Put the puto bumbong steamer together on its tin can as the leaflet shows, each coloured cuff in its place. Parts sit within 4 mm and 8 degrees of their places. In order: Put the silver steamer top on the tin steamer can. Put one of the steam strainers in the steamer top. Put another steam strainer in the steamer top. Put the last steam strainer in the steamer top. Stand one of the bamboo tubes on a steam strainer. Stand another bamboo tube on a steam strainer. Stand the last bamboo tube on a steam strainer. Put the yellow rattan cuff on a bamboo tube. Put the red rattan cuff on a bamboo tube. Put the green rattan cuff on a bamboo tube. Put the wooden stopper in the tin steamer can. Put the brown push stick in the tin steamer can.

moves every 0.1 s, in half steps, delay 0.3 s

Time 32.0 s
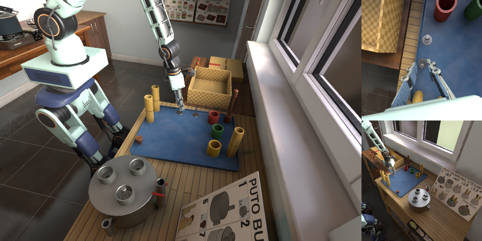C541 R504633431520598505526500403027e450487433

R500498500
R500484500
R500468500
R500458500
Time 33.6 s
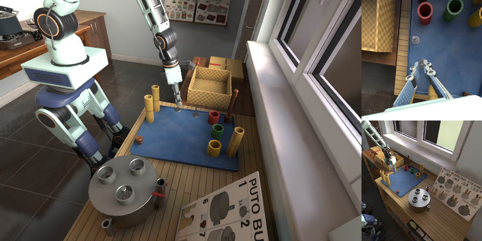C541 R500620418520598504517500401012e441478431

R471466400499534502500
R471464400499536502500
R471464403499536502500
R472464401497536500500
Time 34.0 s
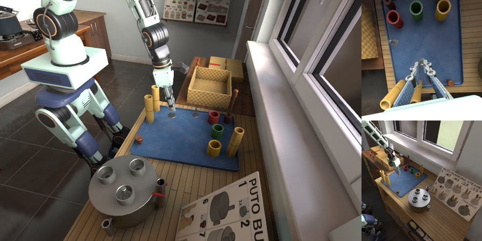C541 R493612397520598499494501400012e434474425

R472464401497536500500
R471466400500536500500
R471466400500536500500
R471466400500536500500e507506485
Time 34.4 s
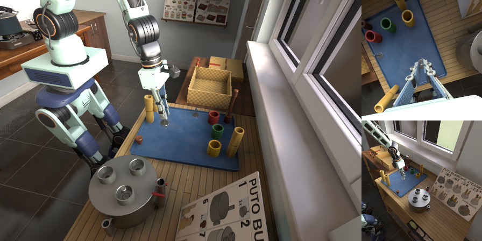C541 R487604376519598493468500405012e430472422

R471468400499532502500
R471468400497530500500
R469470399497528500500
R470472404500524500500
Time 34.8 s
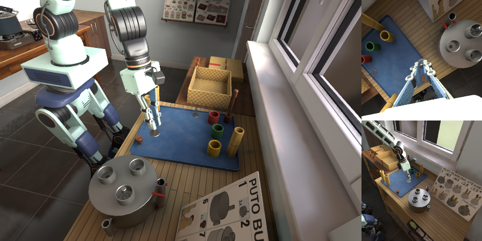C541 R480596354517598489444501417012e430472418

R473480414500520500500
R481498435498514499500
R491516466498506499500
R495526486
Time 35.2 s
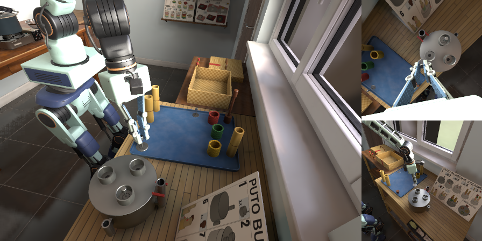C541 R474590333514598486429500430012e431475411

R498530496
R500522500
R502510501
hold
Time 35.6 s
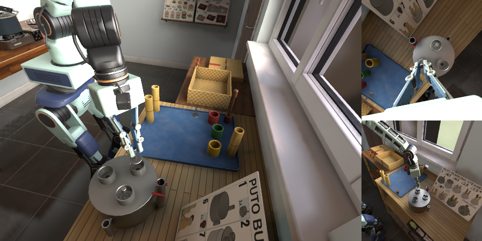C541 R472594326514598485425500433012e433479406

R499502502
hold
R500500500
hold
